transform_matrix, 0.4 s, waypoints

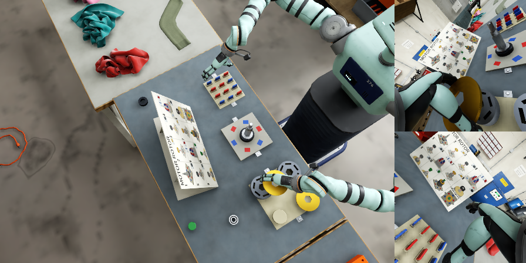R 542 -379 172, 0 -1 -100, 100 0 0, 81, tips 13 -31 89, 18 110 90, 3 110 91. L 605 155 152, 6 -4 -100, -72 69 -7, 81, tips 12 15 100, 18 -93 102, 4 -91 105. Base. Camera 930 186 1279, -14 -31 -94, -86 50 -4
right matrix: 0.000 1.000 -0.003 0.542 1.000 -0.001 -0.005 -0.379 -0.005 -0.003 -1.000 0.172; gripper: 0.081; thumb: 0.013 -0.031 0.089; index: 0.018 0.110 0.090; middle: 0.003 0.110 0.091
left matrix: -0.695 -0.717 0.059 0.605 -0.719 0.694 -0.044 0.155 -0.009 -0.074 -0.997 0.152; gripper: 0.081; thumb: 0.012 0.015 0.100; index: 0.018 -0.093 0.102; middle: 0.004 -0.091 0.105
base: 0.000 0.000 0.000

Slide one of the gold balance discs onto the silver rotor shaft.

right matrix: 0.000 1.000 -0.002 0.541 1.000 0.000 -0.004 -0.379 -0.004 -0.002 -1.000 0.172; middle: 0.003 0.111 0.091
left matrix: -0.520 -0.852 0.065 0.588 -0.854 0.518 -0.034 0.074 -0.005 -0.073 -0.997 0.199; gripper: 0.079; thumb: 0.011 0.010 0.101; index: 0.018 -0.084 0.104; middle: 0.004 -0.083 0.106
